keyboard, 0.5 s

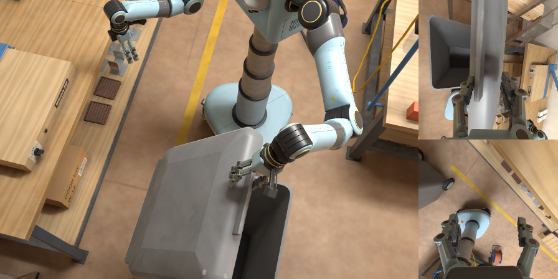R -332 1430 1026, 0 100 0, -52 0 86, 104. L 93 1100 355, -47 87 -16, -88 -44 20, 53. Camera 2370, 0 92 40, 100 0 0

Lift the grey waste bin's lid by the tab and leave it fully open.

L> a98 r68 w27 k19 e2 j6 x1
